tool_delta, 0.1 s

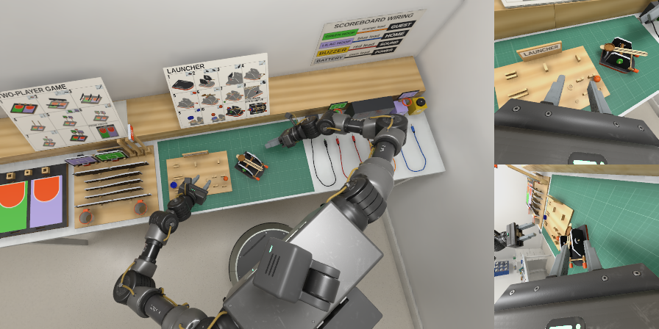R 96 1279 467, -81 56 -15, 36 69 63, 28. L -194 1274 298, 31 66 69, 91 1 -42, 44. Base. Camera 1385, 0 96 28, 100 0 0

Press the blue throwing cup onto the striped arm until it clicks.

R499499478492504449500 L467445471507507494500 B500500500
